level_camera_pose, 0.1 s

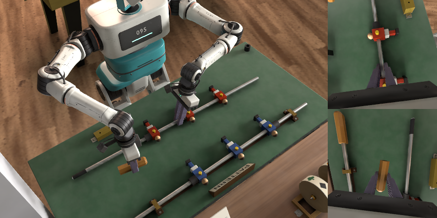R -187 1097 628, 0 100 -1, -40 1 92, 30. L -15 1154 873, -22 97 -13, -52 0 85, 15. Base. Camera 1172, -5 77 63, 100 7 0
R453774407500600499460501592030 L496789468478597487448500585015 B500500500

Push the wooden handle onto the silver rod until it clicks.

R445774405500600500433500574020 L496788468478596486448500585000
